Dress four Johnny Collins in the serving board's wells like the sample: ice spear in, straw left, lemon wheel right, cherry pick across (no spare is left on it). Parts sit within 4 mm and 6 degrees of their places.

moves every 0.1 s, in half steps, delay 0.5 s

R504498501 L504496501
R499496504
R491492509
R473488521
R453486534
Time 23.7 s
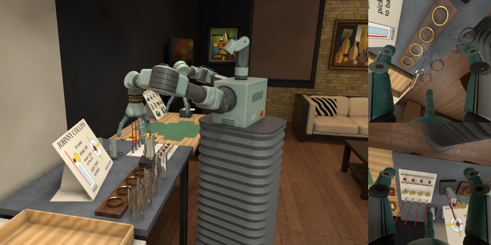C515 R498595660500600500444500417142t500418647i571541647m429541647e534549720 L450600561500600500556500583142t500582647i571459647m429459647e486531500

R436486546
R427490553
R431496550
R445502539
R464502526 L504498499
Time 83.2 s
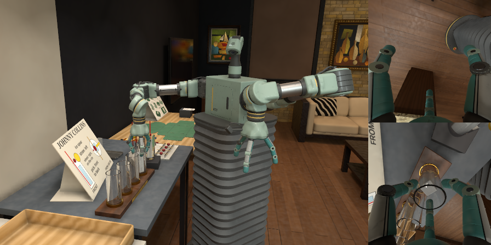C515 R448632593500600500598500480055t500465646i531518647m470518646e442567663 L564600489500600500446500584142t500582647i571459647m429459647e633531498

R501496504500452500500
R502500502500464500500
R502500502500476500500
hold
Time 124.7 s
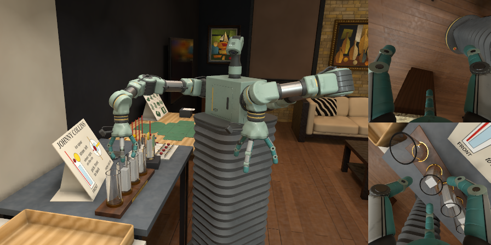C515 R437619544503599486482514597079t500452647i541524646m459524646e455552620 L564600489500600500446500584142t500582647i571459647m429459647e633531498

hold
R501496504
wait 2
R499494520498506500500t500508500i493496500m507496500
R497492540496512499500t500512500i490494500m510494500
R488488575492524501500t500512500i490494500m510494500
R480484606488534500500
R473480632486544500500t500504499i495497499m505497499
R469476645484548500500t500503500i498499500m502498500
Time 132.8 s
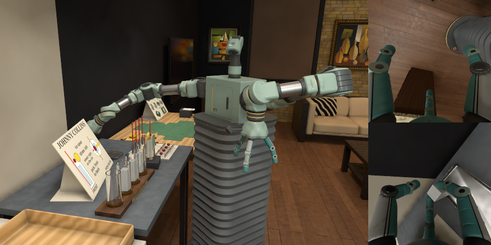C515 R352640665430570511570571490037t500469647i521512649m480512649e448573696 L563600490500600500446500584142t500582647i571459647m429459647e633531498

Rm506499499
hold
R502496500
R502488500
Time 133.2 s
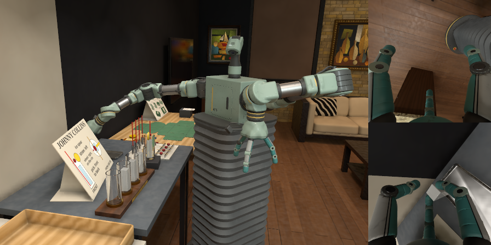C515 R352640665430570511570571490035t500469647i521511649m480510649e448573696 L563600490500600500446500584142t500582647i571459647m429459647e633531498

R502478500
R506454503500496498500
R513432506500492498500
R529406510498482500500
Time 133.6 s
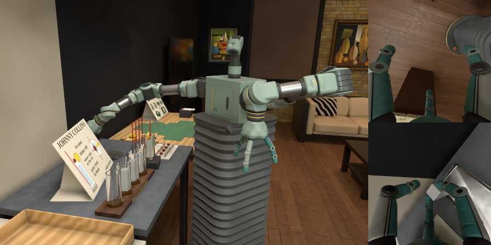C515 R352640665430570511570571490035t500469647i521511650m481510649e448573696 L563600490500600500446500584142t500582647i571459647m429459647e633531498

R547388512498472500500
R563378508498462500500
R577374500500454500500
R583376482500450500500
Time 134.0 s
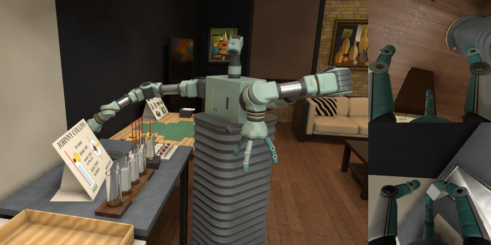C515 R352635665430571510570571491035t500469647i521511650m481510649e449570698 L563600490500600500446500584142t500582647i571459647m429459647e633531498

R587378467500448500500e549458571
R585382448500448500500
R583386434500450500500
R581392422500452500500
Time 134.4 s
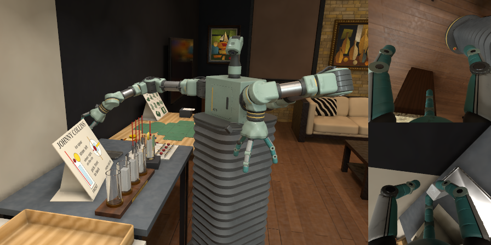C515 R360619666429571498571571502035t500469647i521511650m481510649e455563711 L563600490500600500446500584142t500582647i571459647m429459647e633531498

R578400411498456498500
R577414401498456498500
R576432391500458498500
R576456381500458500500
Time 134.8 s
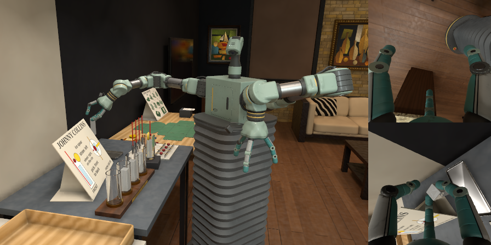C515 R372601659432571480568571520035t500469647i521511650m481510649e462557721 L563600490500600500446500584142t500582647i571459647m429459647e633532498

R575476372500460500500
R573494368500462500500e466482447
R569504366498464500500e463486441
R568506363498466500500e460482430
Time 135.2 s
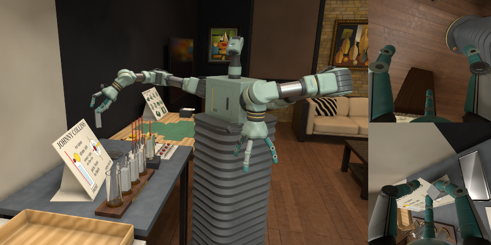C515 R383588645439571465562570535035t500469647i521511650m481510649e462554721 L563600490500600500446500584142t500582647i571459647m429459647e633531498

R566508361498466500500
R564508359500468500500
R562508359500470500500
R558506358500472500500
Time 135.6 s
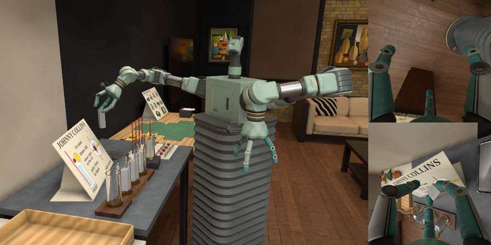C515 R394586625447571454554570546035t500469647i521511650m481510649e458551715 L563600490500600500446500584142t500582647i571459647m429459647e633531498

R556508358498472500500
R556508358498472500500e466496387
R556506358498474500500e471494381
R554506358498474500500e476494374
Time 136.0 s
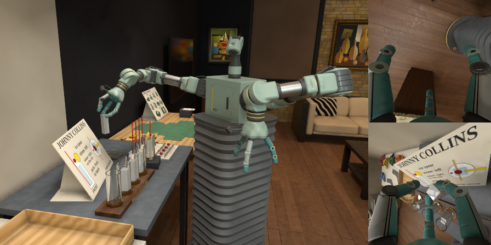C515 R403587603455571445545570555035t500469647i521511650m481510649e451549703 L563600490500600500446500584142t500582647i571459647m429459647e633531498

R552506357500476500500
R551506355500476500500
R551506355500476500500
R551504355498478502500
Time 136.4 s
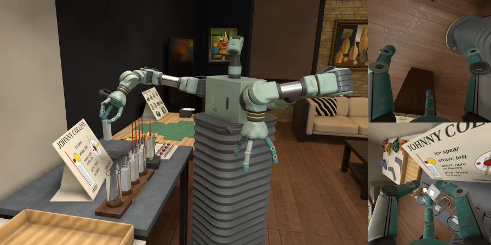C515 R412589582464571439537570560035t500469647i521511650m481510649e446548687 L563600489500600500446500584142t500582647i571459647m429459647e633531498

R551504355498478502500
R548504357498478502500
R546504357498478500500
R543508366498480500500
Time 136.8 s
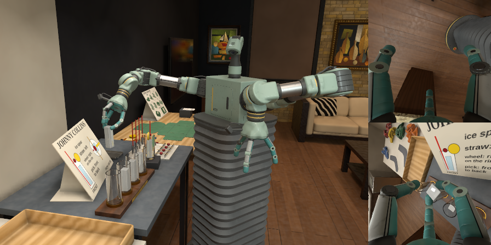C515 R419590559472571436530570565035t500469647i521511650m481510649e443548668 L564600489500600500446500584142t500582647i571459647m429459647e633531498

R540510378498482500500
R532512407
R522514436500492500500
hold
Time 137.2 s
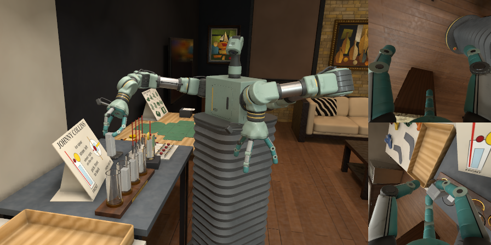C515 R426591537479571433521571568035t500469647i521511650m481510649e445550648 L564600489500600500446500584142t500582647i571459647m429459647e633531498

hold
hold
R502498502
hold
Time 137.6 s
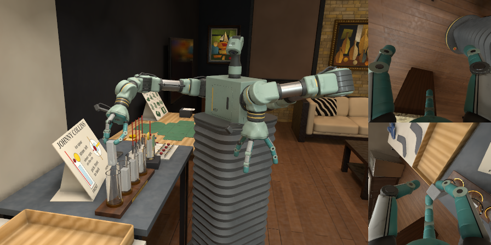C515 R431594520485571431516571569035t500469647i521511650m481510649e449553632 L564600489500600500446500584142t500582647i571459647m429459647e633531498

hold
hold
hold
hold
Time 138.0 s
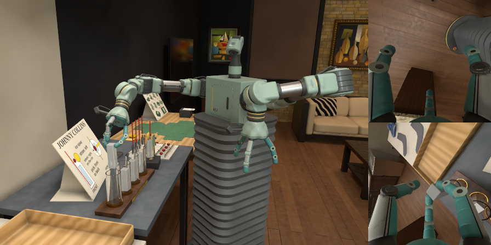C515 R432594519485571431516570569035t500469647i521511650m481510649e450553630 L564600489500600500446500584142t500582647i571459647m429459647e633531498

hold
hold
R501496506
hold
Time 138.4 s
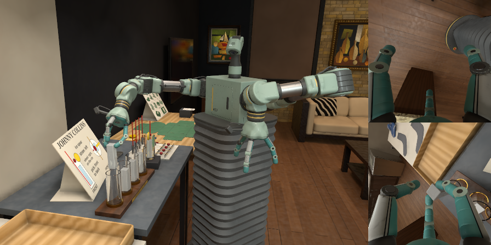C515 R432595518485571431516570569035t500469647i521511650m481510649e450553629 L564600489500600500446500584142t500582647i571459647m429459647e633531498

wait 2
R501504506
R499512506
R499532506500498502500
R499552506
R501572506
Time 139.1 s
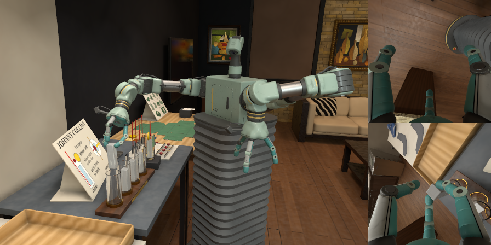C515 R432595518485571431516570569035t500469647i521511650m481510649e450553630 L564600489500600500446500584142t500582647i571459647m429459647e633531498

R501584506
R501592506
R501588504
R501578504
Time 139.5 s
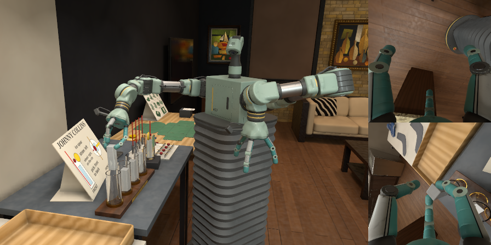C515 R432598519485571431515570569035t500469647i521511650m481510649e449555630 L564600489500600500446500584142t500582647i571459647m429459647e633531498

R501562504
R501544504
R501528504
hold
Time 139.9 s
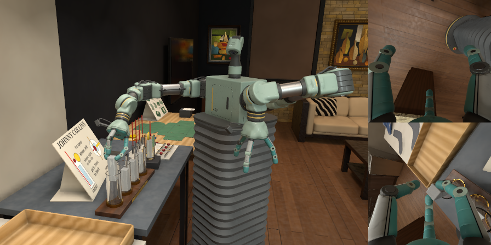C515 R431612519485571431515571569035t500469647i521511650m481510649e449564630 L564600489500600500446500584142t500582647i571459647m429459647e633531498

hold
hold
hold
Ri505503500m496503500
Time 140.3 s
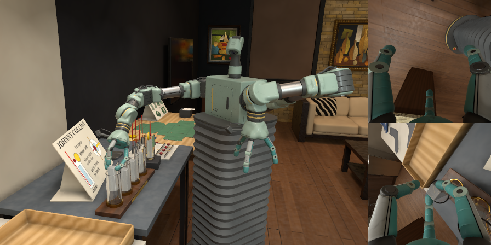C515 R431620519485571431515571569035t500469647i521511650m481510649e450569630 L564600489500600500446500584142t500582647i571459647m429459647e633531498

Ri504502499m496502499
hold
Ri503502499m496502499
Ri503503499m497503499
Ri503503499m497503499
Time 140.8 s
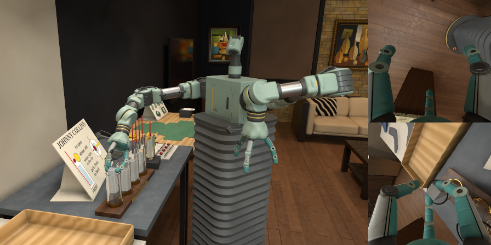C515 R431621519485571431515571569036t500469647i522511650m480510649e450570630 L564600489500600500446500584142t500582647i571459647m429459647e633531498

Ri503503499m497503499
Ri503502499m497503499
Rm496502499
Ri503503499
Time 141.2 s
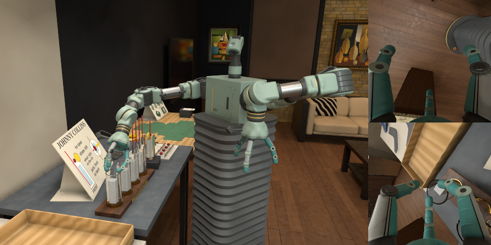C515 R431621519485571431515571569043t500469647i526514649m476513648e450570630 L564600489500600500446500584142t500582647i571459647m429459647e633531498

Ri503503499m498501500
Ri503503499
hold
Ri501502500
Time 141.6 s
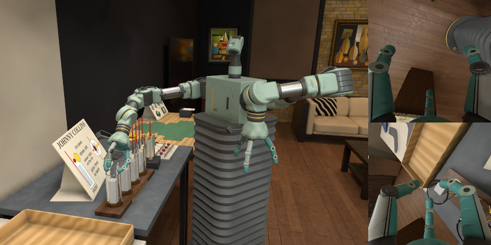C515 R431621519485571431515571569048t500469647i528516647m473516647e450570630 L564600489500600500446500584142t500582647i571459647m429459647e633531498

Rt500504500i497499501m504498500
R503488506i493496501m505497500
R507478511i497498501
R519456527i496498500m503498500e489464523
R532436546t500503499i498499499m503498499
R547426573t500501500i497498500m501500500
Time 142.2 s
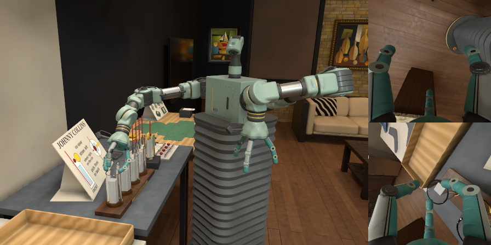C515 R431621519485571431515571569051t500469647i531518646m471517647e450570630 L564600489500600500446500584142t500582647i571459647m429459647e633531498

R558428586
R554442583t500499500
R544460568
R529476544
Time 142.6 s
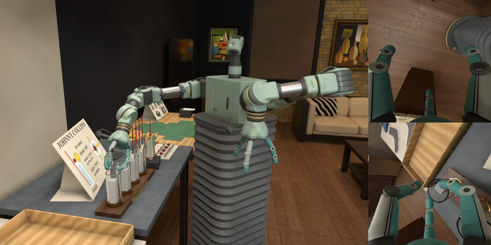C515 R433618520485571431515571569041t500473647i526515647m476514647e448566633 L563600489500600500446500584142t500582647i571459647m429459647e633531498

hold
hold
hold
hold
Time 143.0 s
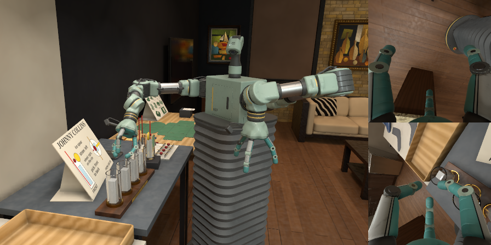C515 R440608532485570431515571569038t500473647i524514647m477514647e445558644 L564600489500600500446500584142t500582647i571459647m429459647e633531498

hold
hold
B503504496
B508512488
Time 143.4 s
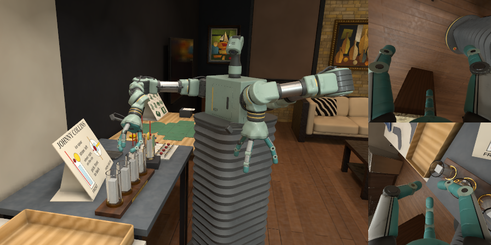C515 R443606535485571431515571569038t500473647i524513647m476514647e444557646 L564600489500600500446500584142t500582647i571459647m429459647e633531498

B515522479
B521531470
B527539462
B532546455
B537552450
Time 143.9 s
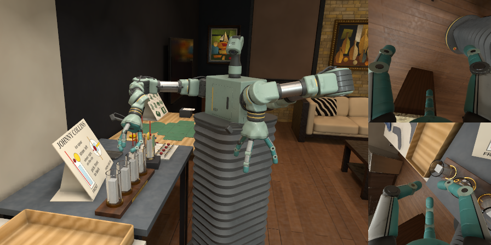C515 R442606536485571431515571569038t500473647i524513647m476514647e444557646 L563600489500600500446500584142t500582647i571459647m429459647e631531495

B540556446
B542558443
B544559441
B544559441
